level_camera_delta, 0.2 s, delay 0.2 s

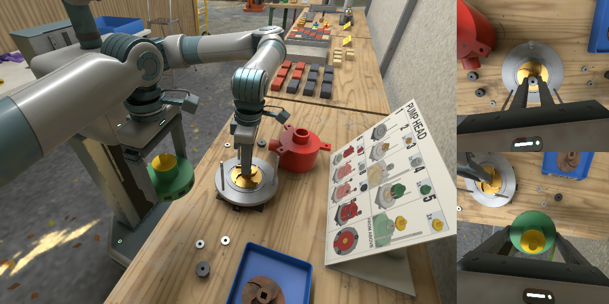R -147 381 352, 0 100 1, -36 1 -93, 116. L 43 486 479, 0 100 0, -25 0 -97, 24. Base. Camera 586, -2 67 75, 100 2 0

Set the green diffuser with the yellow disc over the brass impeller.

R500499500500500500490 L500500500500571500513 B500500500
